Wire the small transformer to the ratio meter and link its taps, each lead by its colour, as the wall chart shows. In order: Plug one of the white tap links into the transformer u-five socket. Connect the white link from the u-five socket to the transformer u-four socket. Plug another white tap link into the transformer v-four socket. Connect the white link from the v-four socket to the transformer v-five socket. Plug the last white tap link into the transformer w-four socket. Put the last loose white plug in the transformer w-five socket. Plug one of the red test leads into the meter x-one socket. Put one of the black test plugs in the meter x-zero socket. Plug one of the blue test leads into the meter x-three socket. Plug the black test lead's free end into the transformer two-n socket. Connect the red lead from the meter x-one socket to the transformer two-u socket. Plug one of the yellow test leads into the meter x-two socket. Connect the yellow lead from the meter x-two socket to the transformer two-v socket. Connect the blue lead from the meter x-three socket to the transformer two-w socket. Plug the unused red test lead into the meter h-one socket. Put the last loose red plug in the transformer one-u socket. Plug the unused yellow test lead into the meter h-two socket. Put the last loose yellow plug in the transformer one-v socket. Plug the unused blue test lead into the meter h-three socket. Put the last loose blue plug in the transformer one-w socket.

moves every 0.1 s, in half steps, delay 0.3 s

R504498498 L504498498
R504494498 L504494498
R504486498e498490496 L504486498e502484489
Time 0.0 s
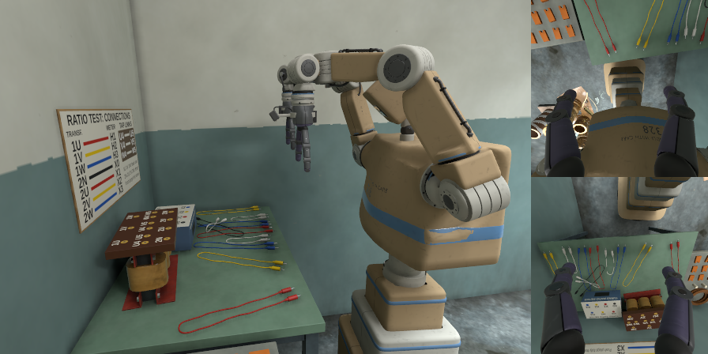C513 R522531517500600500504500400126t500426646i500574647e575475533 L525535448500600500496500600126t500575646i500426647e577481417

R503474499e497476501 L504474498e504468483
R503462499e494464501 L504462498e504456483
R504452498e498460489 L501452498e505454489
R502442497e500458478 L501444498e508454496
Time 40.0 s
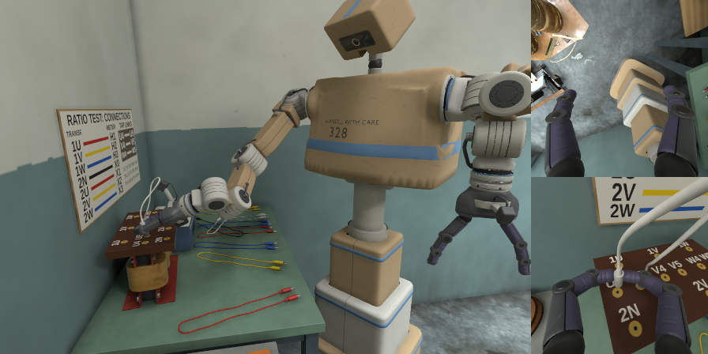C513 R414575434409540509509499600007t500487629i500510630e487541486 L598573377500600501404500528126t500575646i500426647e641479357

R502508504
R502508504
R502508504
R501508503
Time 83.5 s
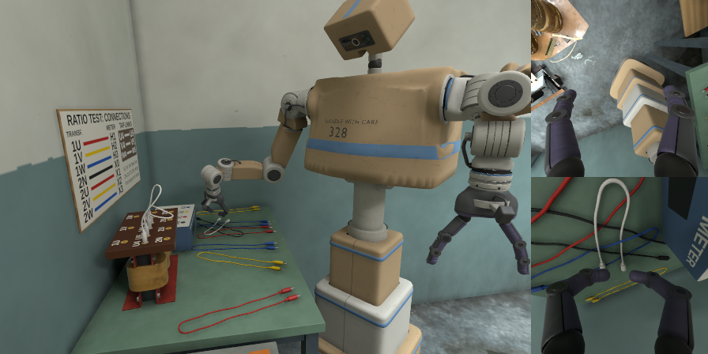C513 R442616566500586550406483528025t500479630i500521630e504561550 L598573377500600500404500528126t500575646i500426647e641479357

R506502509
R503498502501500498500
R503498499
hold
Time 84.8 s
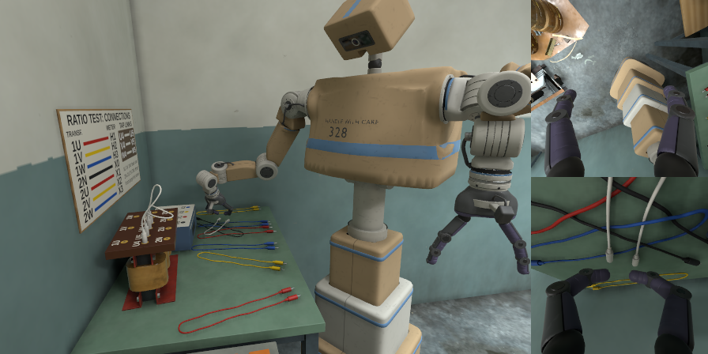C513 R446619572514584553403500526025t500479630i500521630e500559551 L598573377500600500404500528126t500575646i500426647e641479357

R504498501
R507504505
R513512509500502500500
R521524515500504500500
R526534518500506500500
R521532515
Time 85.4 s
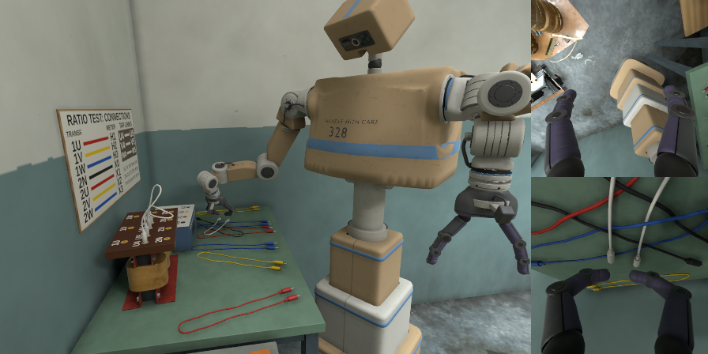C513 R447620572514584553403500526025t500479630i500521630e501559551 L598573377500600500404500528126t500575646i500426647e641479357

R516528511
R510522507499502502500
R505518503
R502510501
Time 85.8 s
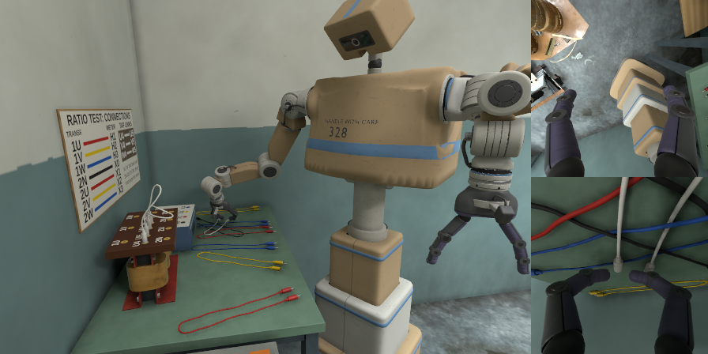C513 R451627576516584552404500529025t500479630i500521630e503559554 L598573377500600500404500528126t500575646i500426647e641479357

hold
R502500501
hold
hold
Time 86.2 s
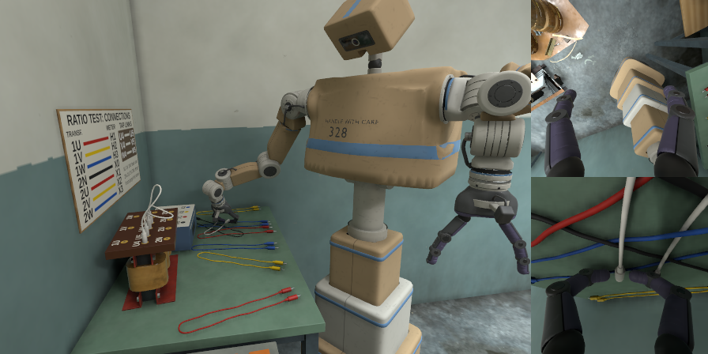C513 R452631576516584552404500530025t500479630i500520630e502558555 L598573377500600500404500528126t500575646i500426647e641479357

hold
Re488494499
Re479488502
Re472484502
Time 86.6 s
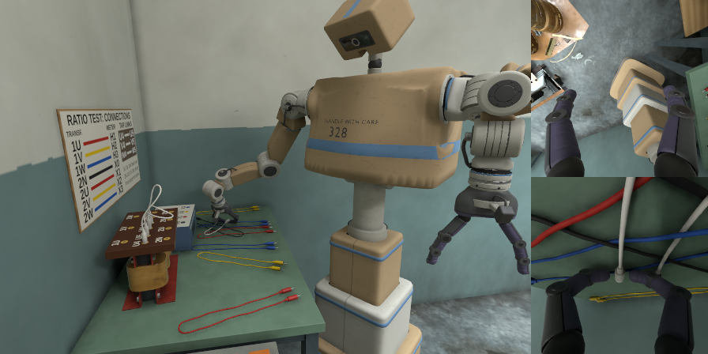C513 R452631576516584552404500529025t500479630i500520630e502558555 L598573377500600500404500528126t500575646i500426647e641479357

Ri500500501e469482503
R500496500498500499500e466480503
Re463476504
Re462474503
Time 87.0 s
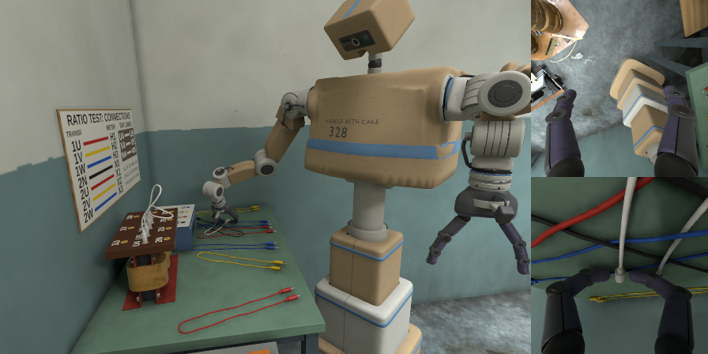C513 R452631576515584552404499529025t500479630i500521630e499556556 L598573377500600500404500528126t500575646i500426647e641479357

Re462472503
Re464472502
Ri500501500e466472501
Re468472500
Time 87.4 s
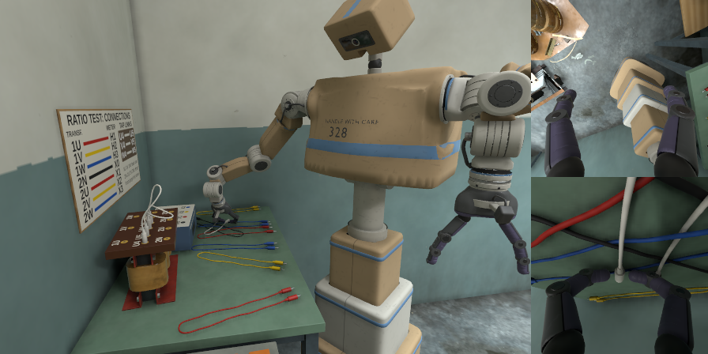C513 R452631576515584552404499529024t500479630i500520631e492551557 L598573377500600500404500528126t500575646i500426647e641479357

Re471474497
Re472474495
Re473476496
Re475478495
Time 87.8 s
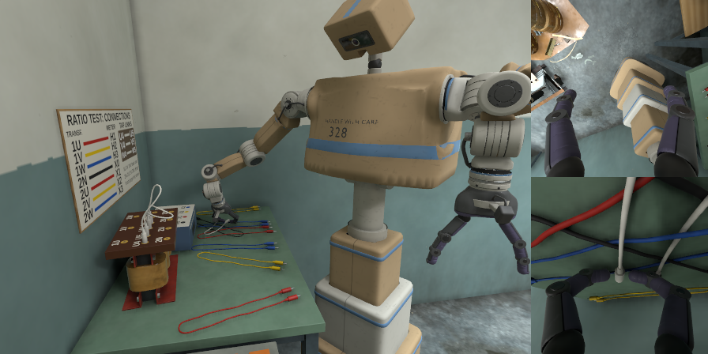C513 R452631576515584552404500529024t500479630i500520631e486546558 L598573377500600500404500528126t500575646i500426647e641479357

Rt500505500i500495500e480482494
R502498501
R501498503i500495500
Rt500503500i500495500
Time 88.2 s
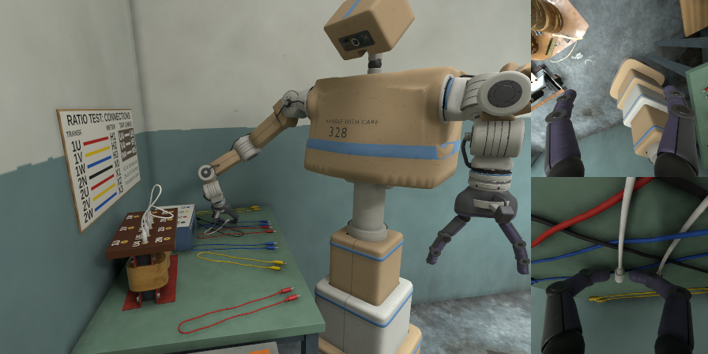C513 R452631576516584552404500529024t500479630i500520631e480541557 L598573377500600500404500528126t500575646i500426647e641479357

Rt500503500i500495500
Rt500503500i500495500
Rt500503500i500495500
Rt500501498i500497498
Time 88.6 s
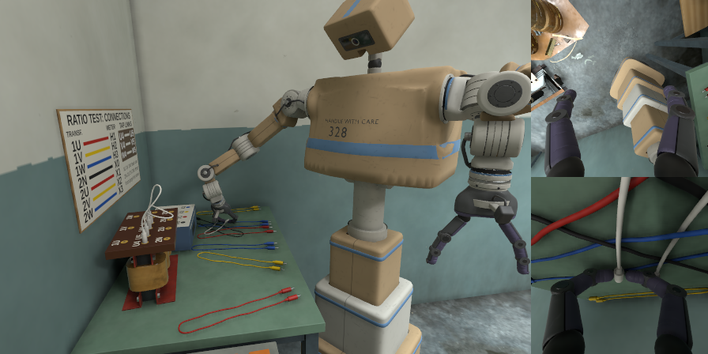C513 R452631577516584552404500529013t500485630i500515631e479539557 L598573377500600500404500528126t500575646i500426647e641478357

R503496499t500508494i500486492
R503490499t500514490i500477484
R502478501t500517489i500475482
R500466500500498500500e490480510
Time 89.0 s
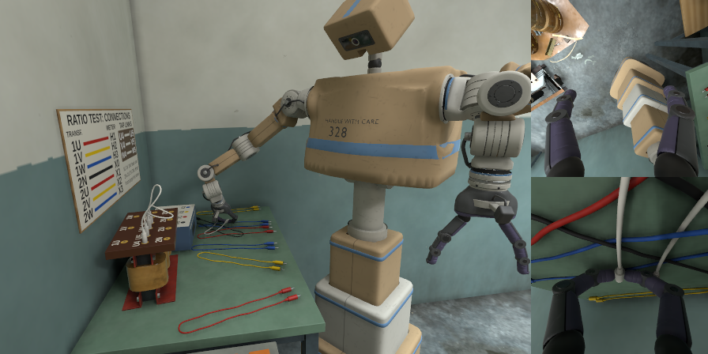C513 R452631576516584552404500529010t500487630i500513630e479539557 L598573377500600500404500528126t500575646i500426647e641478357

R497460498500494500500e478464511
R496456499503486499500e470450511
R496456502505478496500e474452509
R493462503507468493500e484464506
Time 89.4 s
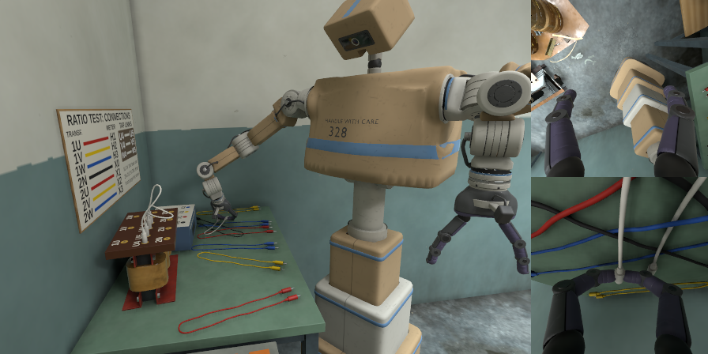C513 R451627576515584552404500528006t500488629i500511629e479537559 L598573377500600500404500528126t500575646i500426647e641478357

R487470501507460493500e491476506
R484472499507452493500e494478508
R483474500510448492500
R483476500510448492500
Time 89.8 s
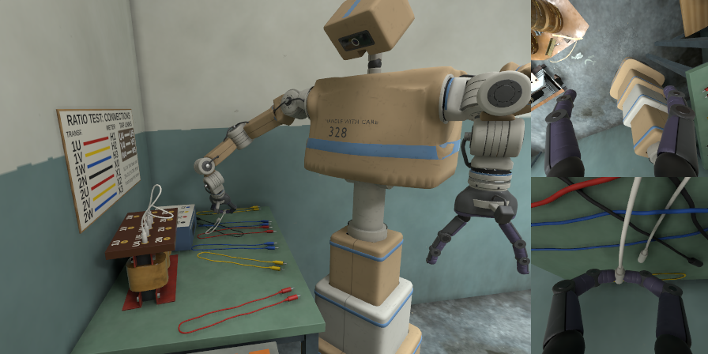C513 R449619576507582557400502509006t500488629i500511629e474528561 L598573377500600500404500528126t500575646i500426647e641478357

R486476500509448494500
R484474501509446494500
R484474501509448494500
R483476503509450494500
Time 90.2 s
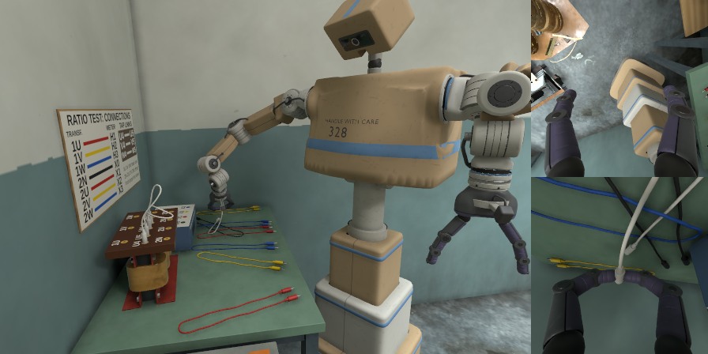C513 R444614577488578562404508472006t500488629i500511629e473523564 L598573377500600500404500528126t500575646i500426647e641478357

R482474502508448491500
R484472501507450490500
R487470498507456486500
R488466497505460479500
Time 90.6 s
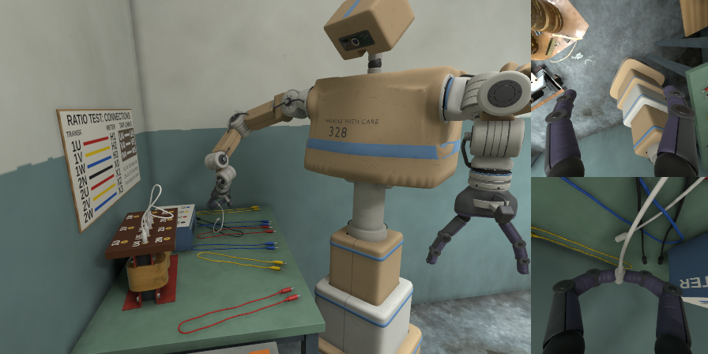C513 R439608577467575557426517435006t500488629i500511629e474514570 L598573377500600500404500528126t500575646i500426647e641478357

R489460495505464472500
R493454493506468463500
R494452491507470458500
R494452491506472456500
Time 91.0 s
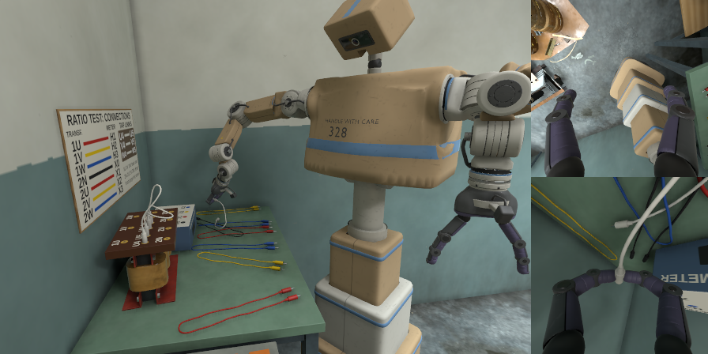C513 R436603576461577551449527419006t500488629i500511629e474506572 L598573377500600500404500528126t500575646i500426647e641478357

R493456493507474458500
R496462495505480467500
R499468494503486475500
R499470494503488478500
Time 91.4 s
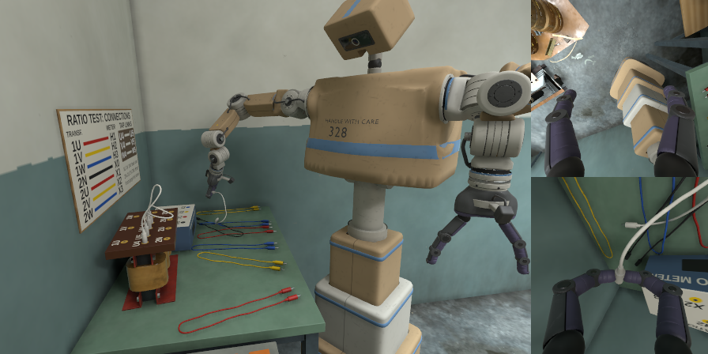C513 R435593574476585547483544412006t500488629i500511629e474497573 L598573377500600500404500528126t500575646i500426647e641478357

R501470498502490480500e493504493 Le500500500
R503472502501494484500e493490493
R504472498502494487500e486478485
R501470491501494488500e485472480
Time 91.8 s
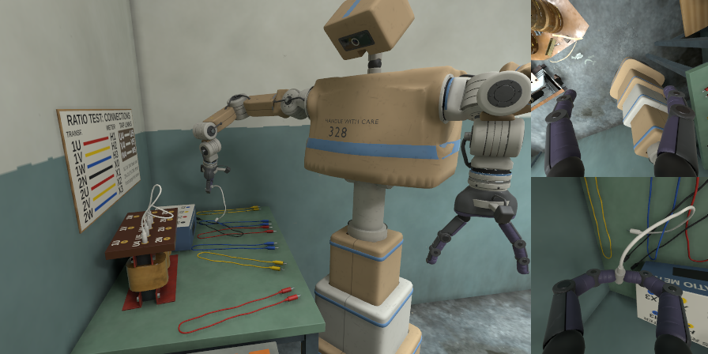C513 R434588573485587547498547412006t500488629i500511629e474498572 L598573377500600500404500528126t500575646i500426647e641478357

R504472491499496487500
R505472493499496487500
R505472496499496487500
R506452495495498482500
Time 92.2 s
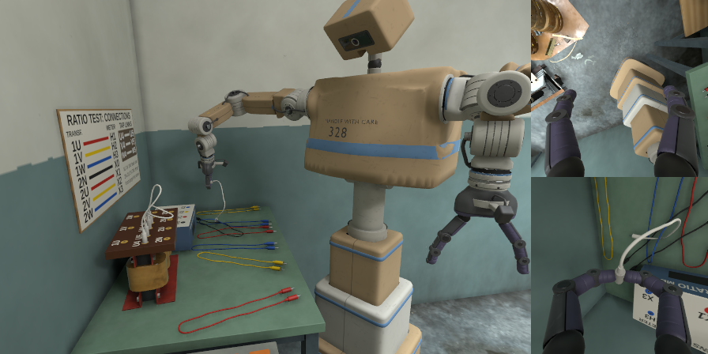C513 R434582572493588547507547412006t500489629i500511629e471492568 L598573377500600500404500528126t500575646i500426647e641478357

R508422488489500473500e492422463
R509406487482502470500e497410459
R510408490472506474500e505422467
R513414495464512478500e511434476
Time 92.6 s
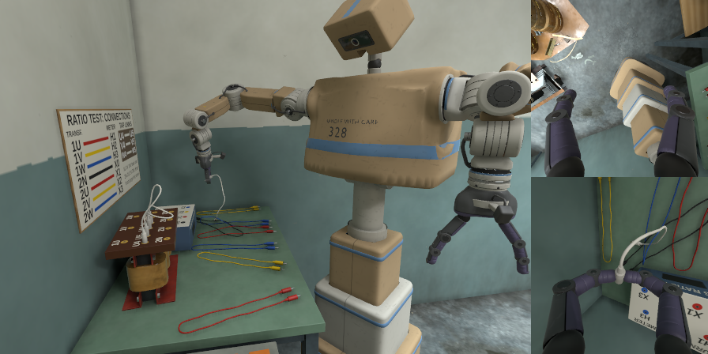C513 R435575570502590545514544411006t500489629i500511629e470487566 L598573378500600500404500528126t500575646i500426647e641478357

R518416498460518480500e512446479
R522424500463518484500e509458480
R519434501469516488500e506468477
R516452501478510492500e502478480
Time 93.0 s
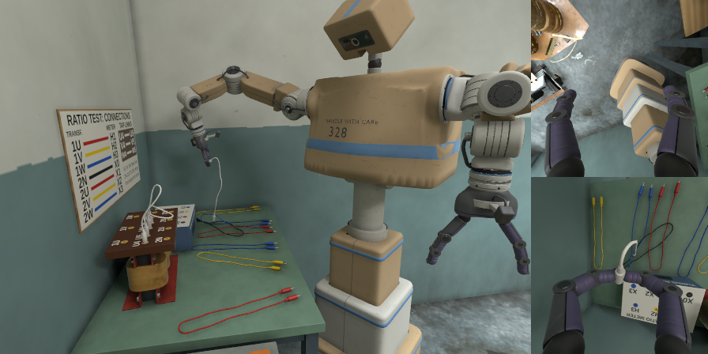C513 R437557567521595524515521403006t500489629i500511629e471471560 L598573377500600500404500528126t500575646i500426647e641478357

R512470501489506495500e500486483
R507486500495504497500e499492487
Re500494490
hold
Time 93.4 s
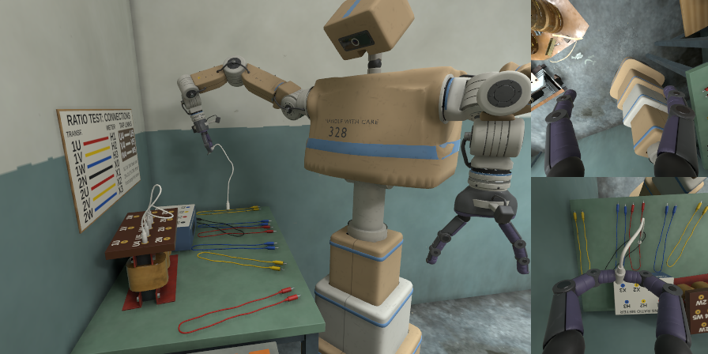C513 R440545567529596502506501400006t500489629i500511629e473463557 L598573377500600500404500528126t500575646i500426647e641478357

R506496502
hold
hold
hold
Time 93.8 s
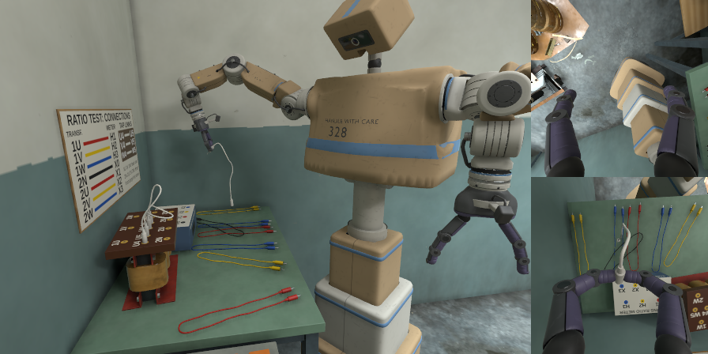C513 R441544567530595501505499400006t500489629i500511629e473462555 L598573377500600500404500528126t500575646i500426647e641478357

R503498499
hold
hold
hold
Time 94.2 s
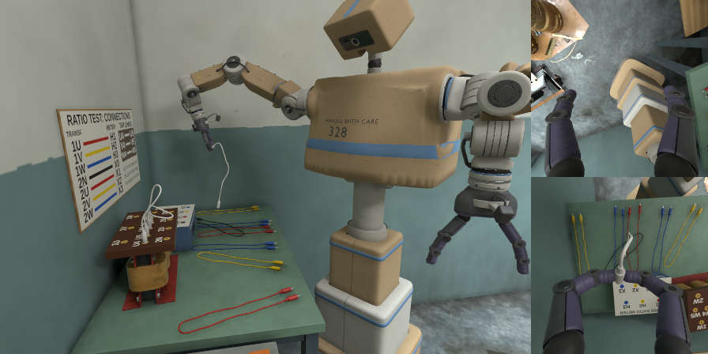C513 R441544567530595501505499400006t500489629i500511629e473462555 L598573377500600500404500528126t500575646i500426647e641478357

hold
hold
hold
hold
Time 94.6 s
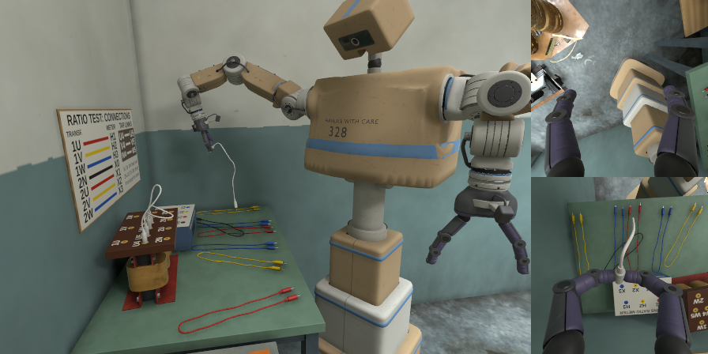C513 R441544567530595501505499400006t500489629i500511629e473462555 L598573377500600500404500528126t500575646i500426647e641478357

hold
hold
hold
hold
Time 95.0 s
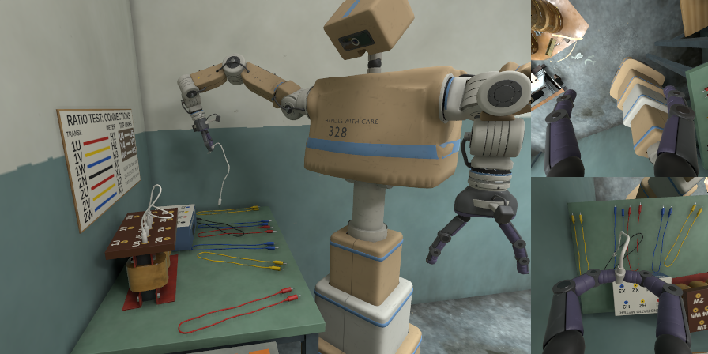C513 R441544567530595501505499400006t500489629i500511629e473462555 L598573377500600500404500528126t500575646i500426647e641478357

hold
hold
hold
hold
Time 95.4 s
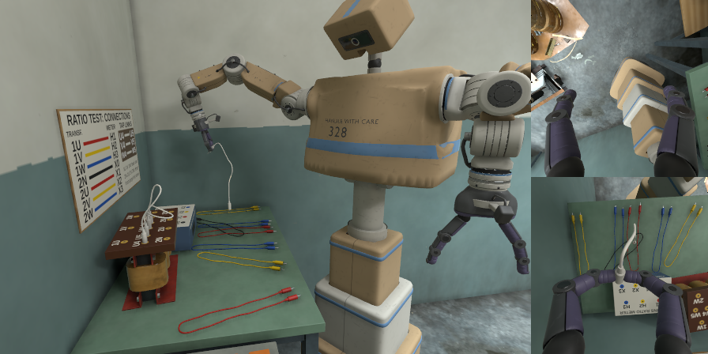C513 R441544567530595501505499400006t500489629i500511629e473462555 L598573377500600500404500528126t500575646i500426647e641478357

hold
hold
hold
hold
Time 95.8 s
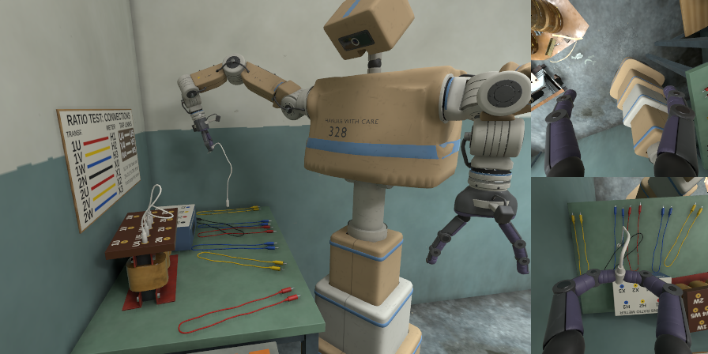C513 R441544567530595501505499400006t500489629i500511629e473462555 L598573377500600500404500528126t500575646i500426647e641478357

hold
hold
hold
hold
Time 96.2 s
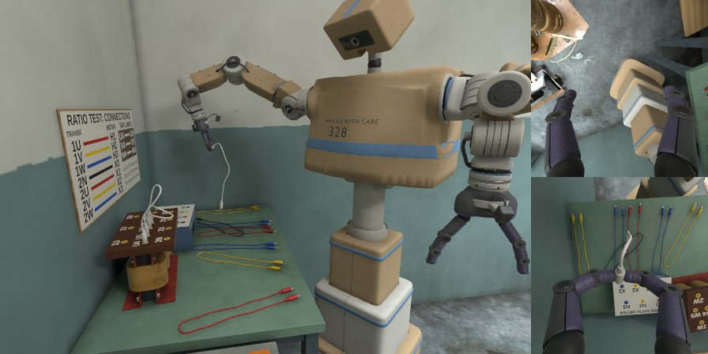C513 R441544567530595501505499400006t500489629i500511629e473462555 L598573377500600500404500528126t500575646i500426647e641478357

hold
hold
hold
hold
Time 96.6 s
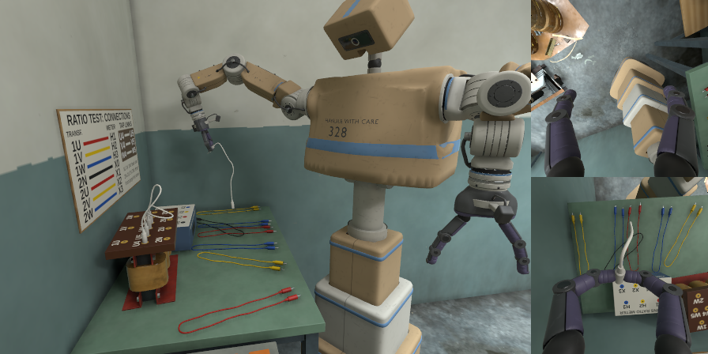C513 R441544567530595501505499400006t500489629i500511629e473462555 L598573377500600500404500528126t500575646i500426647e641478357

hold
hold
hold
hold
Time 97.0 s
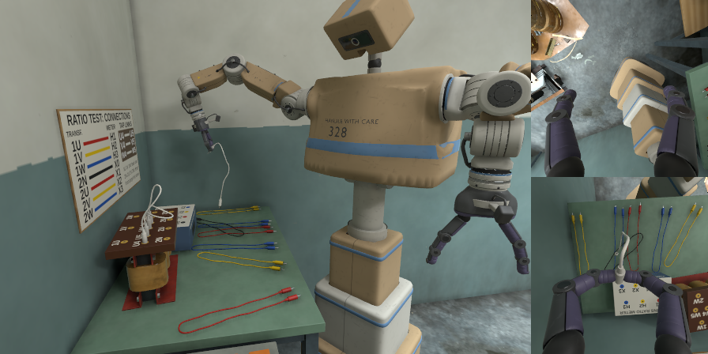C513 R441544567530595501505499400006t500489629i500511629e473462555 L598573377500600500404500528126t500575646i500426647e641478357

hold
hold
hold
hold
